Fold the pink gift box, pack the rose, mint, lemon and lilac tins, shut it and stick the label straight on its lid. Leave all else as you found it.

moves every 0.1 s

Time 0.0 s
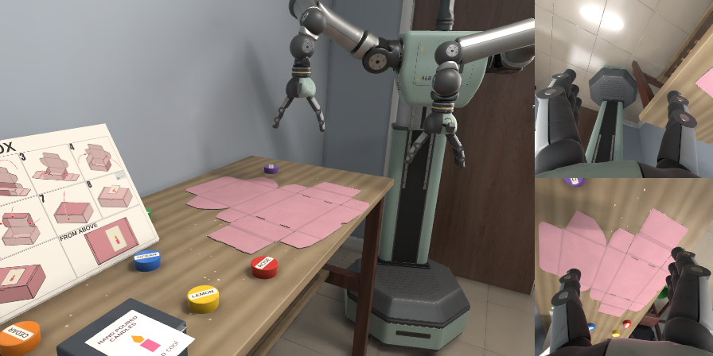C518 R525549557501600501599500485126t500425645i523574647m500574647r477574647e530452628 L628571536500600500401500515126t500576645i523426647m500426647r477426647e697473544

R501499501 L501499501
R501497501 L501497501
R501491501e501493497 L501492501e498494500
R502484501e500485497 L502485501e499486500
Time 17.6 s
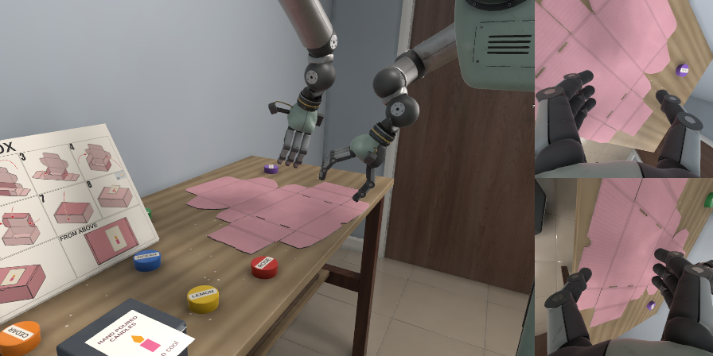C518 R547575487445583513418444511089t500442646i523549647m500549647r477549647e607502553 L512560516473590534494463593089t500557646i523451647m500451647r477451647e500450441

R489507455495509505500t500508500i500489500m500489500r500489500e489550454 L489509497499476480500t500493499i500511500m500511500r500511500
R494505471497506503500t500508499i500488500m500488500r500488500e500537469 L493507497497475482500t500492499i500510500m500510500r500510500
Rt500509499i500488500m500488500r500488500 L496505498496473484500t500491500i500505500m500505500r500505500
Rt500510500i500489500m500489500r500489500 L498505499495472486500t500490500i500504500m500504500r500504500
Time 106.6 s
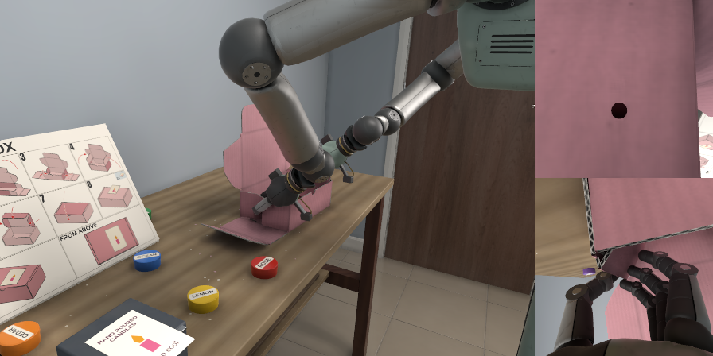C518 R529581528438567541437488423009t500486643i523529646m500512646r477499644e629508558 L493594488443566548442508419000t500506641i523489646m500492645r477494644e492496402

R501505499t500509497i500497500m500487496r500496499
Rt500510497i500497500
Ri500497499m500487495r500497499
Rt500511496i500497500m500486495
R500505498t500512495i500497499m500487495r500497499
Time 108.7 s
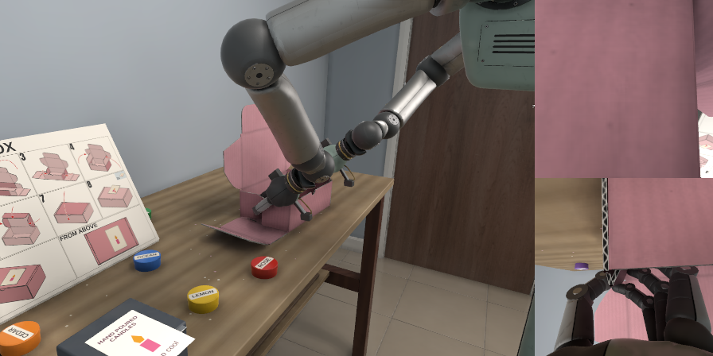C518 R528584528437565542446502416009t500484645i523529646m500511647r477487638e625506558 L493594488443566548442509419000t500506641i523489646m500492645r477494644e493496402

R504511501502496495500t500526486i500488497m500484493r500502502
R504508501503496495500t500529483i500486496m500481492r500500501
R503506500503495495500t500529484i500489497m500479492r500499501
R502505499503495495500m500478491r500499501 L503513499
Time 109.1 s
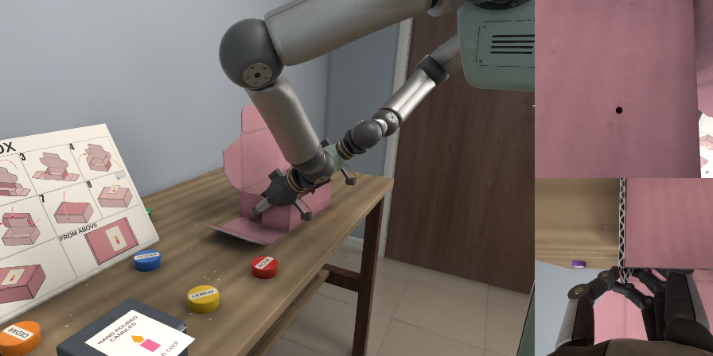C518 R529584529437566541451508413007t500488643i523523645m500513647r477486639e625505559 L493594488443566548442509419000t500506641i523489645m500492645r477494644e492496402

R502504498503496496500t500526485 L503512499
R502504498502497497500
hold
R502504498501499498500
L503512499
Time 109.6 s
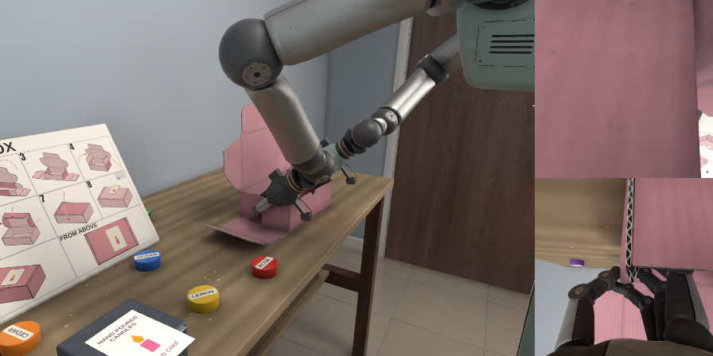C518 R529584529437567541454510412007t500488643i523524645m500513647r477486639e625505559 L493594488443566548442508419000t500506641i523489646m500492645r477494644e492496402

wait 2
R502505498t500523488i500490497m500480492r500501501
R502507498t500518491i500493498m500482493r500503502
R502510498t500515493i500495498m500484494r500505503
R502513498t500512494i500497499m500486495r500506503
R502516498t500512495i500499500m500487496r500508505
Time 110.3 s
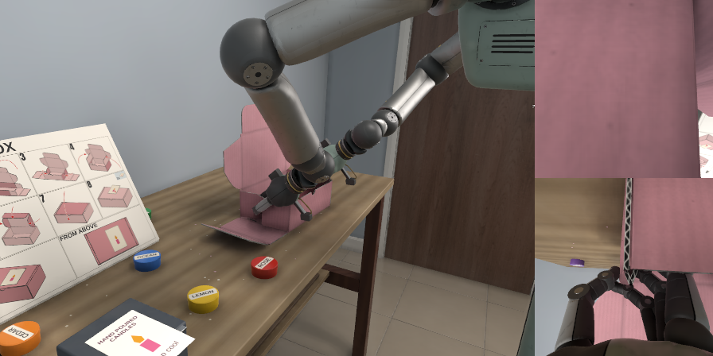C518 R529584529437566541453510412007t500488644i523524645m500513647r477485638e625504559 L493594488443566548442508419000t500506641i523489646m500492645r477494644e493496402

R503518499t500511495i500500501m500488496r500509505 L503513499
R503519499t500510496i500501500m500489497r500510506
R503520499 L503514499
R503521499t500509497
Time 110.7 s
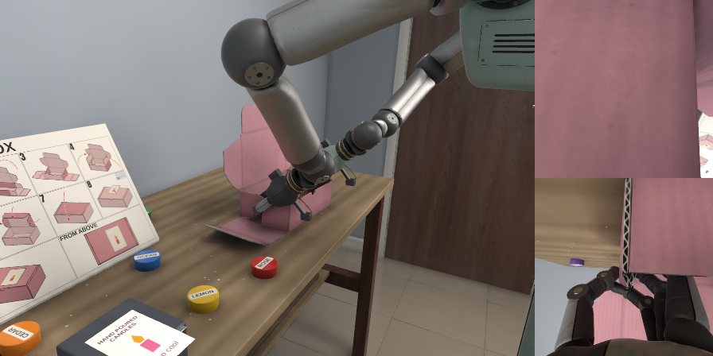C518 R529584529437565541453510412008t500487644i523524645m500512647r477485638e624504559 L493594488442566548442508419000t500506641i523489646m500492645r477494644e493496402

Ri500501500m500490497r500511507
Rt500509497
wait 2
R504520499t500512495i500498500m500489497r500510506
R504516499501498496500t500521489i500493498m500484494r500506504
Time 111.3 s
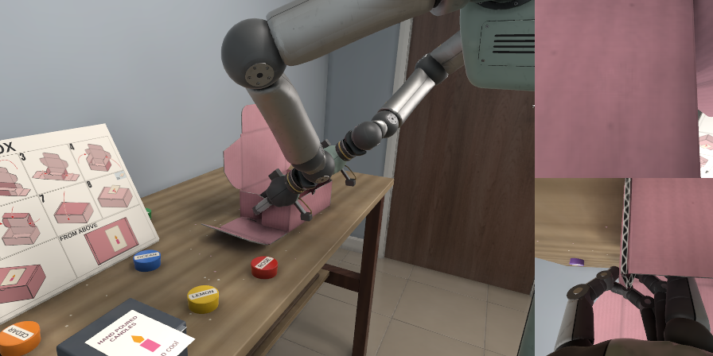C518 R528584529437565542453511412008t500486644i523525645m500511647r477484637e624504558 L493594488443566548442509419000t500506641i523489646m500492645r477494644e493496402

R503511499502496495500t500528484i500489497m500480492r500502502
R503508499503496495500
R502506499503496496500
R502505498503496496500 L503513499
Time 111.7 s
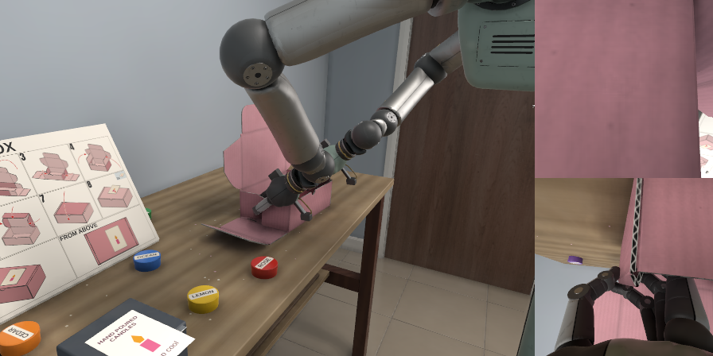C518 R529584529437566541458516411006t500488643i523523645m500512647r477484638e624504559 L493594488443566548442509419000t500506641i523489645m500492645r477494644e493496402

R502505498503496496500
hold
R502504498
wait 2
R502505497t500523487i500490497m500480492
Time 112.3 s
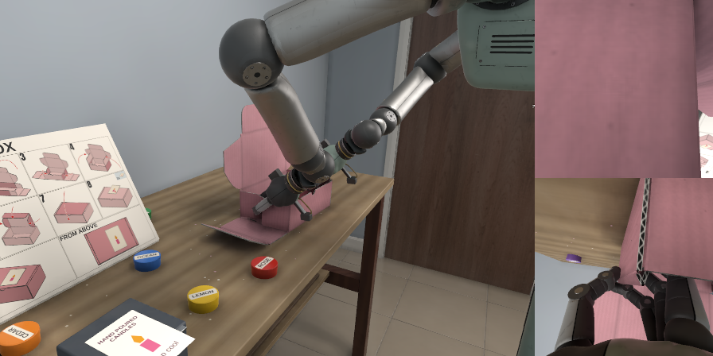C518 R529584529438566541460518410006t500488643i523524645m500512647r477484638e624503559 L493594488443566548442508419000t500506641i523489645m500492645r477494644e493496402

R502508497t500518491i500493498m500483494r500505503
R502510498t500515493i500495499m500485495r500506504
R502513498t500513495i500497499m500486496r500508505
R502516498t500511495i500499499m500487496r500509505 L503513499
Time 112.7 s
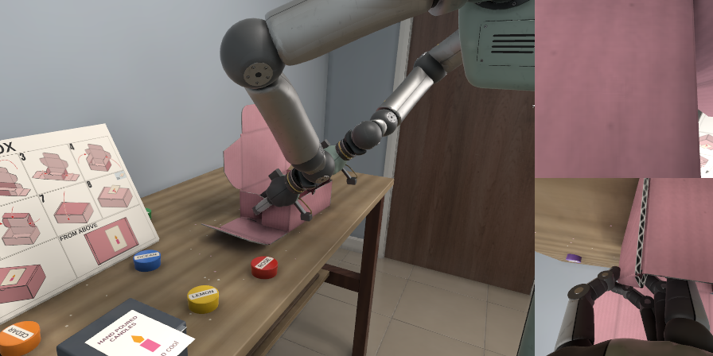C518 R529584529437566542460518410007t500488644i523524645m500512647r477484638e623503559 L493594488442566548442508419000t500506641i523489646m500492645r477494644e493496402

R502518498t500510496i500499500m500488496r500510506
R502519498t500510496i500501500m500489496
R503520499t500510496m500490497r500511507
R503520499t500509496 L503514499
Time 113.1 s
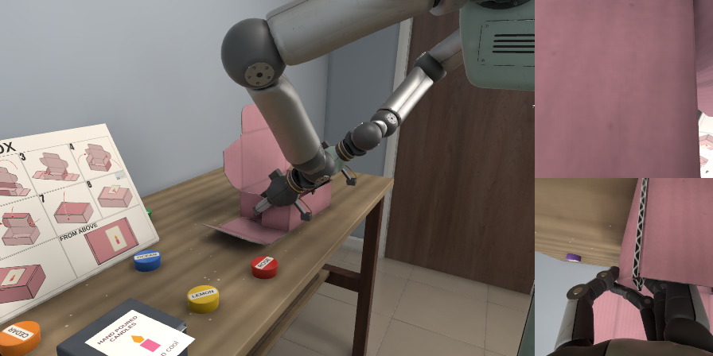C518 R529585529437565542460519410007t500486644i523524645m500511647r477483637e622503559 L493594488442566548442508419000t500506641i523489646m500492645r477494644e493496403

R503521499t500509497m500491498r500512508
hold
Rm500492498
hold
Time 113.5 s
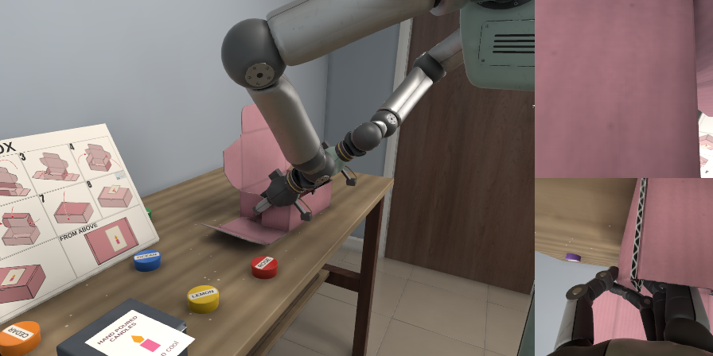C518 R528585528437565542460519410007t500485644i523525645m500509647r477483636e622503559 L493594488442566548442509419000t500506641i523489646m500492645r477494644e493496402

hold
Rt500510497
Rt500509498i500501501m500494498r500513509
R504521500t500508498i500502501r500514509
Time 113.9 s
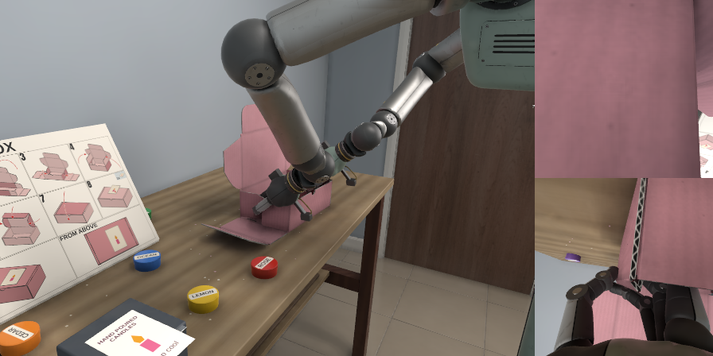C518 R528585528437565542460519410007t500485644i523525646m500509647r477482636e622503558 L493594488442566548442509419000t500506641i523489646m500492645r477494644e493496402

Rt500507498m500495498
R504521500t500507498i500502500m500496499r500515509
Rt500506498
hold
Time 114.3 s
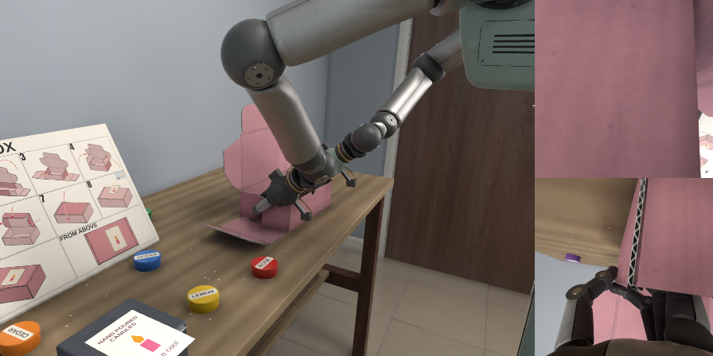C518 R528586528437565542460520410007t500483645i523527646m500508646r477483636e621503558 L493594488442566548442509419000t500506641i523489646m500492645r477494644e493496402

R504519500t500506498i500501500
R504519500r500515510
Rm500498499
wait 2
Rt500511497i500498500m500496499r500514510
R504517500t500520491i500493498m500491496r500509507
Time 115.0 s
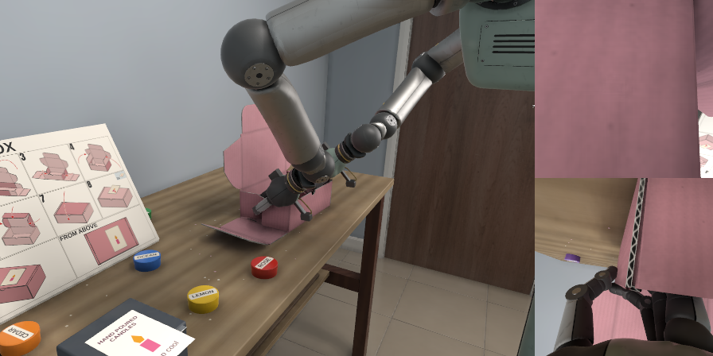C518 R528586528437565542460520410007t500483645i523528646m500507646r477483635e621503558 L493594488442566548442509419000t500506641i523489646m500492645r477494644e493496402

R504516500t500530484i500487496m500485493r500505504
R504515500t500531483i500488497m500484493r500503504
hold
Rm500483492
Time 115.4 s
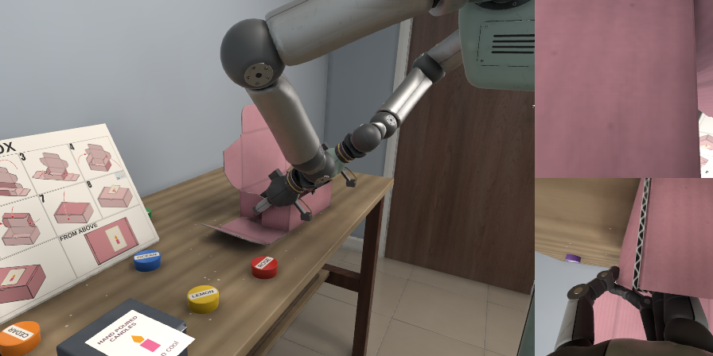C518 R528586529437565542460520410004t500487644i523517643m500508647r477482635e622504558 L493594488443566548442509419000t500506641i523489645m500492645r477494644e493496402

hold
hold
L502512499t500486492i500511496m500508496r500506497
L502509499500501502500t500497498i500503499m500502499r500501499
L502507499499501501500t500501500i500500501m500499500r500499500
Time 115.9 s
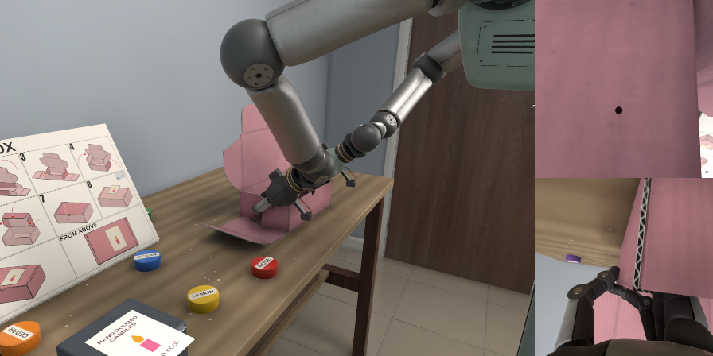C518 R528586529437565542460519410004t500487644i523516643m500509646r477481636e622504558 L493594488443566548442508419000t500507641i523489645m500491645r477494644e493496402

L502505499i500499500
L501503499500501500500m500499500r500499500
R504514498 L501499499
L502486499t500502500i500497500m500497500r500497500
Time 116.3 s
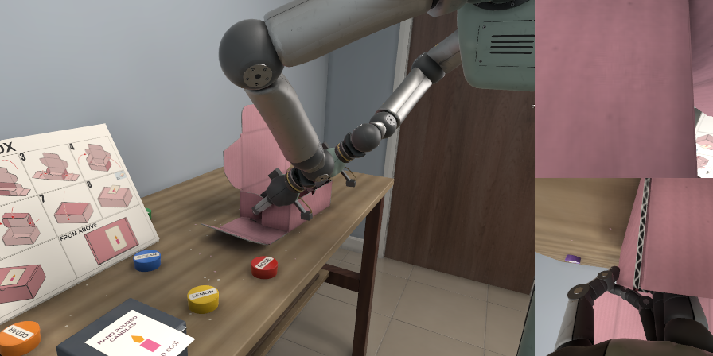C518 R528586529437566542460519410004t500487644i523517643m500509646r477481635e622504559 L494594487443567547442508419001t500508642i523487646m500490646r477493645e493496401

L503471499500500500500t500508501i500493500m500493500r500491500
L503463498t500516502i500487500m500489500r500487501e494486482
L503464496500501499500t500508503i500497501m500497501r500495502
L502473494500504494500t500507502i500498501m500496501r500495502
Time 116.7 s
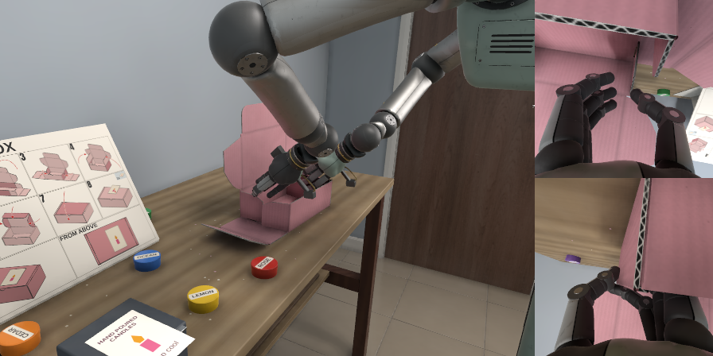C518 R528586529437566542460519410004t500487644i523517643m500509646r477481635e622503558 L495579486445568548441509420019t500519644i523479646m500482646r477483646e490491394

L501483491500507489500t500506502i500498501m500495501r500494501
L500490489500510484500t500509501i500493500m500491500r500491500
L500495489499511480500t500512501i500489500m500489500r500488500
L500497488499512478500t500513500i500488500m500488500r500488500
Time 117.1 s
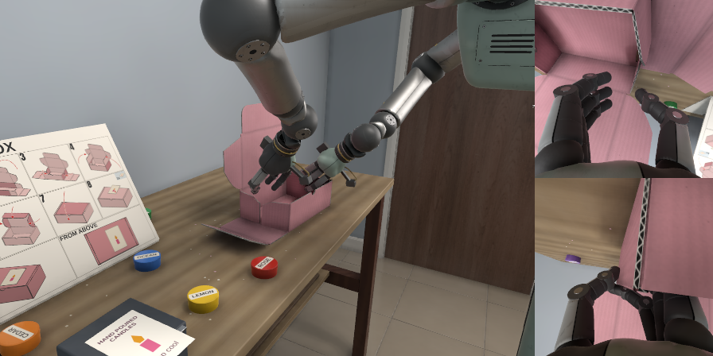C518 R528586529437566542460519410004t500487644i523517643m500509646r477481635e622503558 L496575482472580553434524429036t500528645i523472647m500473646r477474646e490486378

L501499487499512478500t500513500i500488500m500488500r500487500
L501499487499512478500t500513500i500488500m500488500r500488500
L501499487499513478500t500512500i500489500m500489500r500489500
L500499487499513478500i500493500
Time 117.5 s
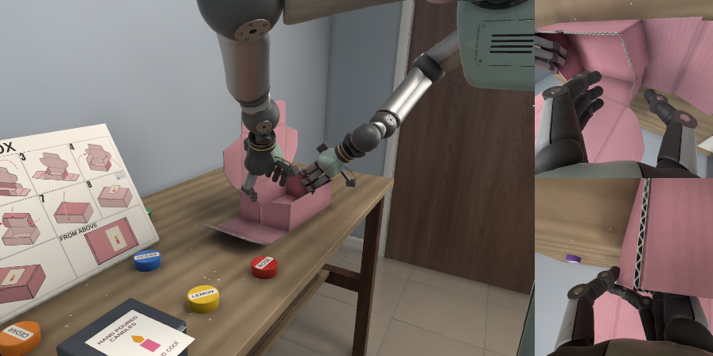C518 R528586529437566542460519410004t500487644i523517643m500509646r477481635e622503558 L497574476509584554434545441063t500541645i523459647m500460647r477460646e491480370

L501500488499512480500i500497500
L500500494500507487500
L500500499t500501500
hold
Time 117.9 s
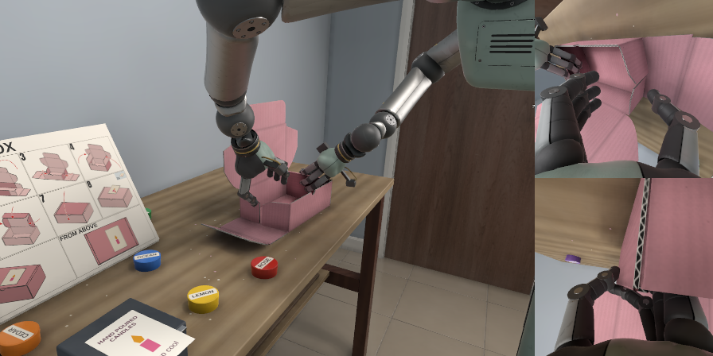C518 R528586529437566542460519410004t500487644i523517643m500509646r477481635e622503559 L497574473526581553437555446069t500544645i523457647m500458647r477458646e490479370

hold
hold
hold
L501500501
hold
L501500501
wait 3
L508513502501502492500t500501500i500499500m500498500r500498500
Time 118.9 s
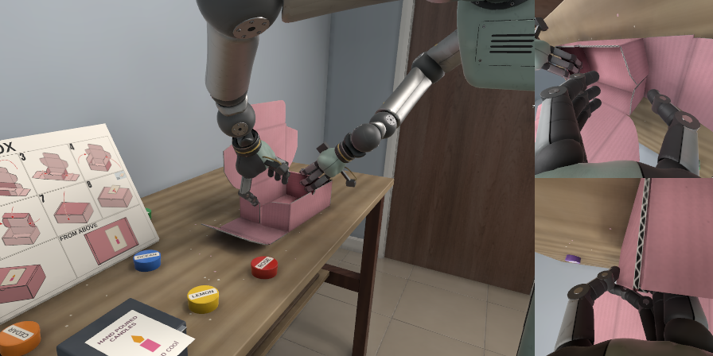C518 R528586529437566542460519410004t500487644i523517643m500509646r477481635e622503558 L498574473526581553437555446069t500544645i523457647m500458647r477458646e490479370

L515525504502503486500
L516524509502503487500
L515517514502503490500t500501500e499513521
L514508520501501495500
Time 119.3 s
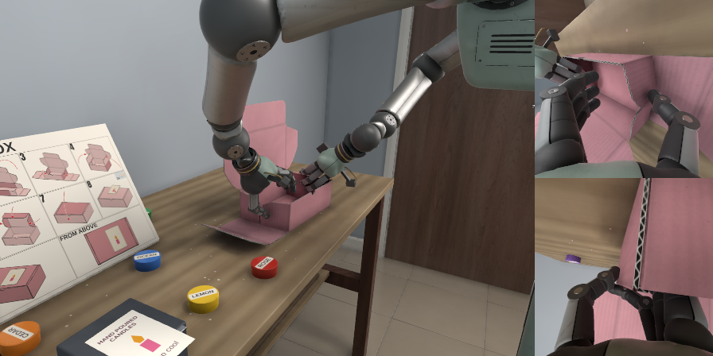C518 R528586529437566542460519410004t500487644i523517643m500509646r477481635e622503559 L504582476541574553445567450071t500545645i523457647m500456647r477456646e490486378

L511503520500500498500
L502500504
R504513498 L490498484499500501500
L479491474497498505500
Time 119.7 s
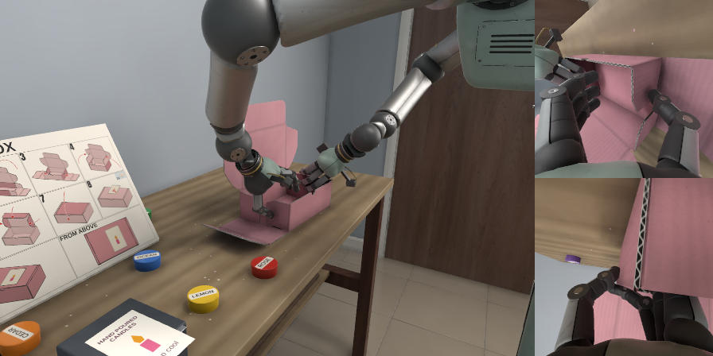C518 R528586529437566542460519410004t500487644i523517643m500509646r477481635e622503559 L506584480544573553447568450072t500545645i523457647m500456647r477456646e490486379

L474483475494496509500
L471478478491494512500t500499500i500501500m500501500r500501500
L471478482489494513500
L471481485486493515500e496477499
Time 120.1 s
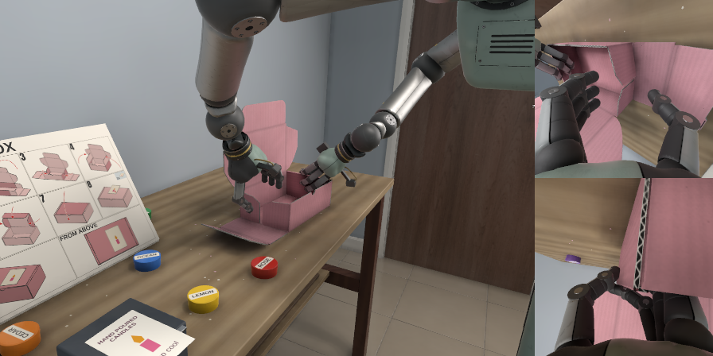C518 R528586529437566542460519410004t500487644i523517643m500509646r477481636e622503559 L493575468527585546441552439071t500545645i523457647m500456647r477456646e490477371

L472487486486493515500e495481506
L471499480496495506500e501492492
L473513473507498495500
L473523466513500490500
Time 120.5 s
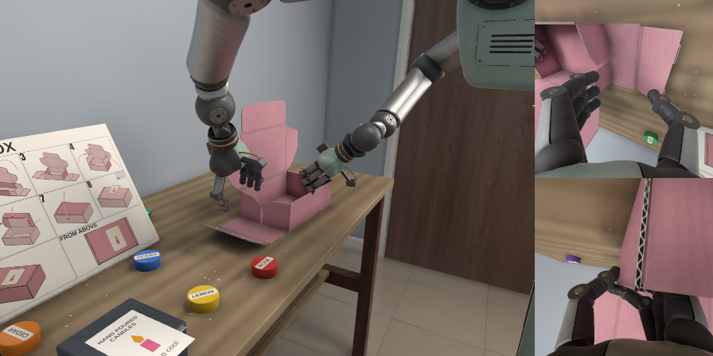C518 R528586529437566542460519410004t500488644i523517643m500509646r477481636e622503559 L480575459516589542442543431070t500545645i523457647m500457647r477457646e491474366

L475524466513501491500
L485516478508500495500
L495506493503500498500
hold
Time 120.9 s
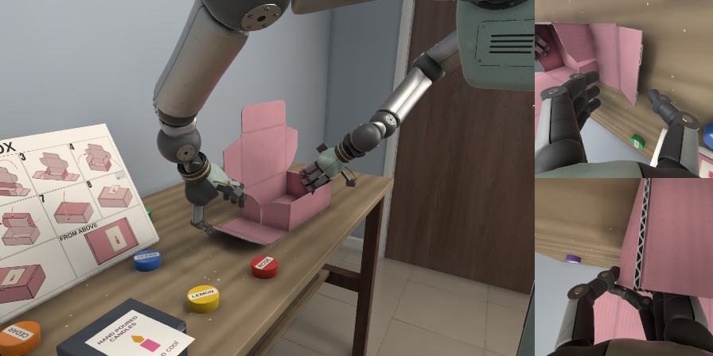C518 R528586529437566542460519410004t500488644i523517643m500509646r477481636e622503559 L473581450524581553446557438070t500545645i523457647m500457647r477457646e493477362

L501499502
hold
hold
hold
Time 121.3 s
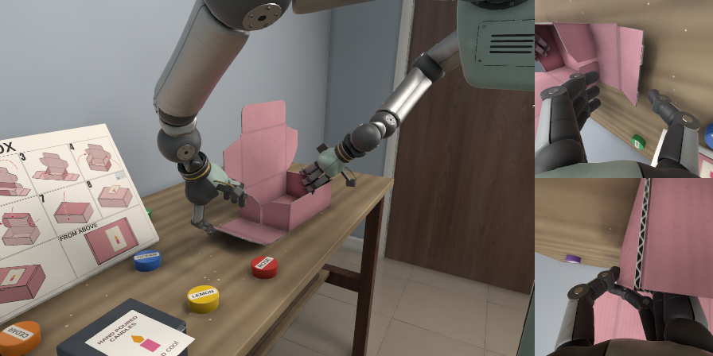C518 R528586529437566542460519410004t500488644i523517643m500509646r477481636e622503559 L474581450524581553446557438070t500545645i523457647m500457647r477457646e493477362

L500499501
hold
hold
hold
L501508502503500498500t500503500i500497500m500497500r500497500
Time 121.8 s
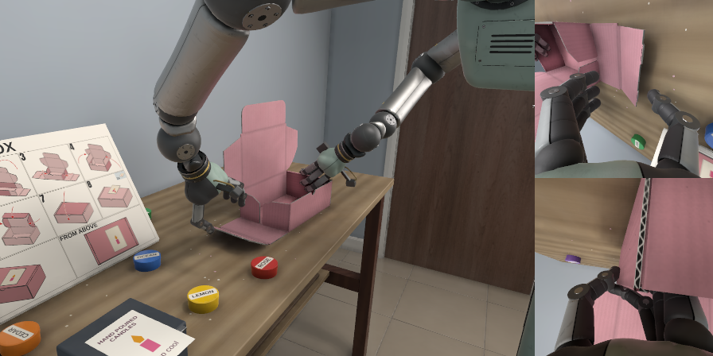C518 R528586529437566542460519410004t500488644i523517643m500509646r477481636e622503559 L473581450524581553446557438070t500545645i523457647m500457647r477457646e493477362

L502516503506501496500
L503521504507501496500
L504519506506501496500m500499500r500499500
L509513511t500502500i500498500m500499500r500499500
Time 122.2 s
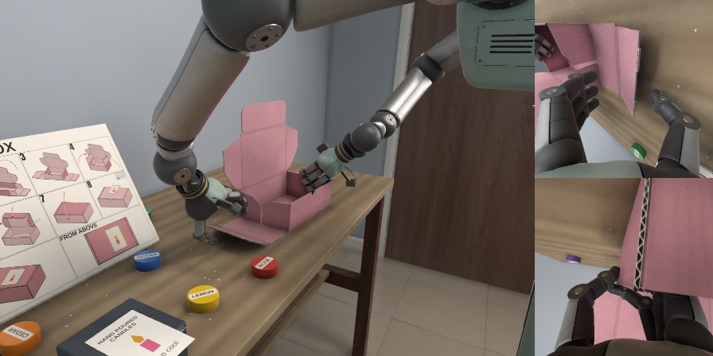C518 R528586529437566542460519410004t500488644i523517643m500509646r477481636e622503559 L475589452530574560449565444075t500547645i523455647m500454647r477454646e493483365

L515506519499500501500m500499500r500498500
L520503526493498506500t500502500i500498500m500498500
L522502529488497509500e493496517
L523501530487498509500t500502500i500498500m500497500r500498500
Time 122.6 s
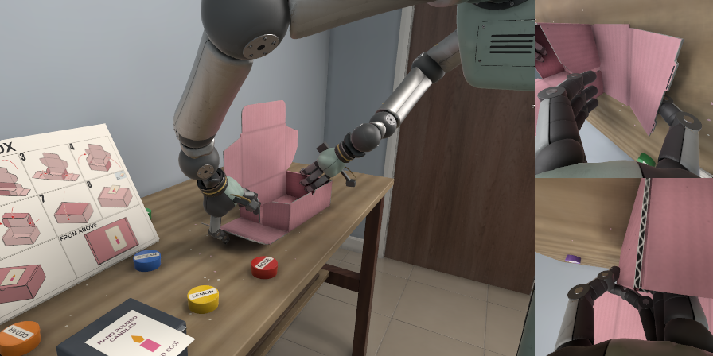C518 R528586529437566542460519410004t500488644i523517643m500509646r477481636e622503559 L482591462524581553446557438078t500549645i523453647m500453647r477453646e492484370

L521500528488498508500m500499500
L516495522492499506500t500503500i500498500m500498500r500498500
L512490516
L510485512505501496500t500502500i500496500m500497500r500497500
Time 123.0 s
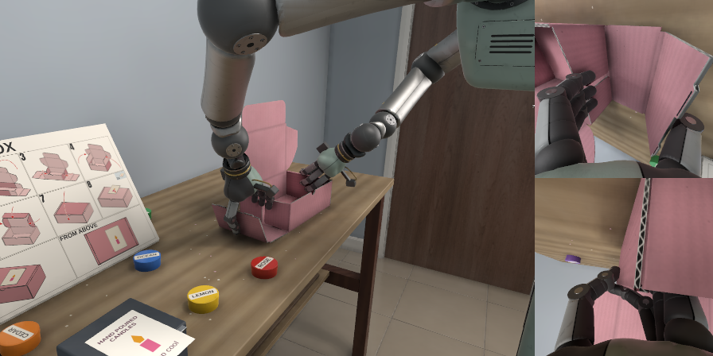C518 R528586529437566542460519410004t500488644i523517643m500509646r477481636e622503559 L489589470515589543443543431086t500555645i523452647m500451647r477452647e490483377

L509482510512502491500t500497500i500498500m500499500r500498500
L507481508516503489500t500497501i500495500m500496500r500495500
L507482508517503488500t500491501i500498500m500499500r500499500
L507484508517503488500t500492502i500495500m500495500r500496500
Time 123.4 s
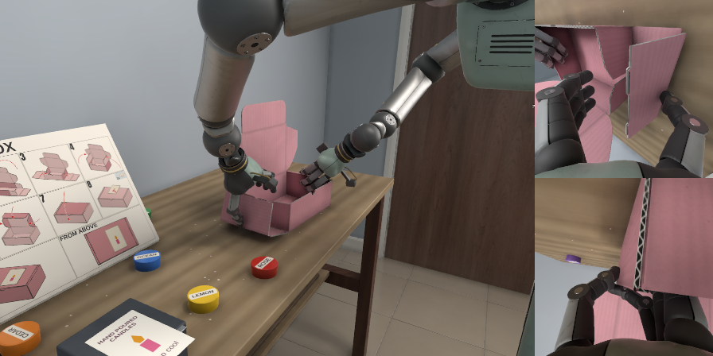C518 R528586529437566542460519410004t500488644i523517643m500509646r477481635e622503559 L491582473527577558448563442097t500564643i523448647m500448647r477448647e491484371

L508485508518503489500t500487502i500499500m500498500r500499500
L508486508519502489500t500489503i500496500m500495500r500495500
L508486509520502488500t500483503i500499500m500499500r500498500
L510487511521502488500t500483504i500495500m500496500r500495500
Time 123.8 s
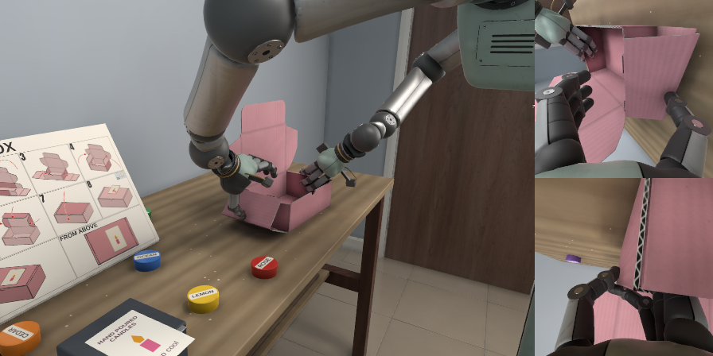C518 R528586529438566542460520410004t500487644i523517643m500509646r477481635e622503559 L491575473537558573457580458108t500570642i523445647m500445647r477445647e494486365

R503513497 L511488513521501488500t500482505i500495500m500495500r500495500
L513492513522500487500t500482505
L515497515522500487500t500480505i500499500m500499500r500499500
L514504514520499488500i500500499m500500499
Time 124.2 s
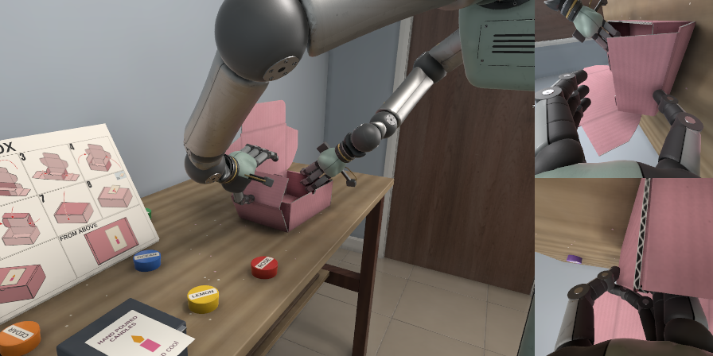C518 R529586530438566542460519411004t500487644i523517643m500509646r477480635e623503559 L493568475540538583466591475095t500553645i523441647m500441647r477441647e497492363

L509506507516497490500t500504501m500501500
R503514496 L503512500512495493500t500513499i500503500m500504500r500504500
R503513496 L499519496508495495500t500516498i500507500m500507500r500508500
L498518496504496497500i500510500m500510500r500511500e507516505
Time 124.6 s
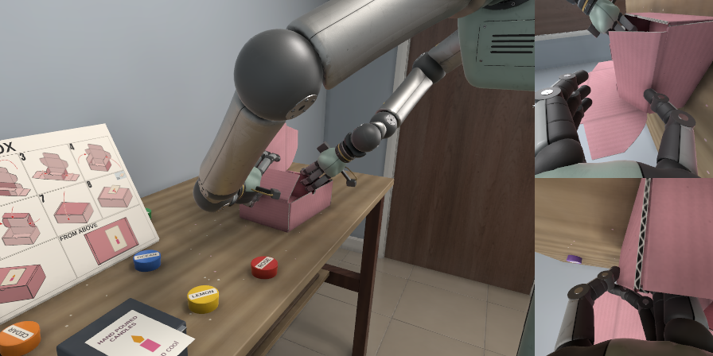C518 R529586530437566542460519411004t500488644i523517643m500509646r477481635e622503559 L495571479539515591477597494075t500537646i523444647m500444647r477444647e502503364

Li500511500m500511500r500512500
L500508498500500499500i500511500m500512500r500512500
Lt500503499i500501500m500501500r500499500
Lt500487500i500504500m500503500r500503500
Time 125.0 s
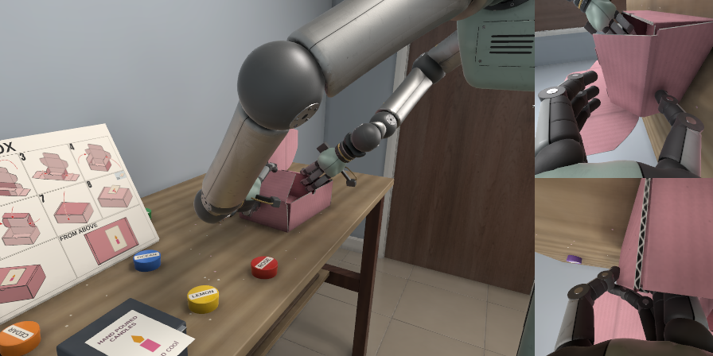C518 R529586530438566542460519410004t500487644i523517643m500509646r477480635e622503559 L495574478537514592479597494083t500557645i523455647m500456647r477456647e502505365

Lt500473498i500510499m500509499r500509499
Lt500462495i500517499m500517499r500517499
Lt500465493i500518498m500518498r500518498
Lt500502501i500500501m500500501r500500501
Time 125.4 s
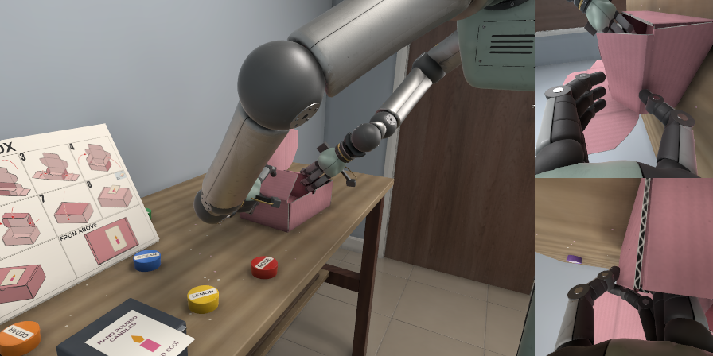C518 R529586530438566542460519411004t500487644i523517643m500509646r477480635e622503559 L495574478537514592478597494040t500526643i523468646m500468646r477468646e502504365

Lt500516503i500493501m500492501r500493501
Lt500524504m500490501r500490501
Lt500522502
Lt500523501
